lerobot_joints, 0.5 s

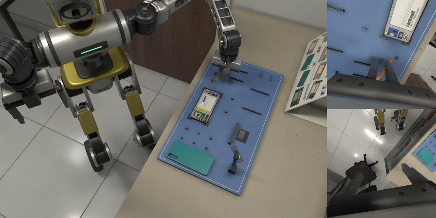R joints 155 36 -120 95 -41 101 -131, 359 -183 381, 0 0 -100, 0 100 0, 110. L joints 76 112 -90 121 -92 77 -37, 240 477 44, 0 0 -100, -73 -68 0, 20. Torso joints 345. Base. Camera 910 -45 1059, -52 19 -83, 40 92 -4
{"right_j1.pos": 155.0, "right_j2.pos": 36.4, "right_j3.pos": -120.5, "right_j4.pos": 94.7, "right_j5.pos": -40.6, "right_j6.pos": 101.0, "right_j7.pos": -131.2, "right_grip.pos": 100, "left_j1.pos": 76.1, "left_j2.pos": 111.8, "left_j3.pos": -89.8, "left_j4.pos": 121.4, "left_j5.pos": -92.1, "left_j6.pos": 76.7, "left_j7.pos": -37.0, "left_grip.pos": 18, "t1.pos": 344.7, "forward.pos": 0.0, "left.pos": 0.0, "turn_left.pos": 0.0}

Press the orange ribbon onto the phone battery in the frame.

{"right_j1.pos": 155.0, "right_j2.pos": 36.4, "right_j3.pos": -120.5, "right_j4.pos": 94.6, "right_j5.pos": -40.6, "right_j6.pos": 101.0, "right_j7.pos": -131.2, "right_grip.pos": 100, "left_j1.pos": 75.2, "left_j2.pos": 113.1, "left_j3.pos": -90.5, "left_j4.pos": 120.1, "left_j5.pos": -92.0, "left_j6.pos": 74.9, "left_j7.pos": -47.7, "left_grip.pos": 18, "t1.pos": 344.7, "forward.pos": -0.1, "left.pos": 0.0, "turn_left.pos": 0.0}
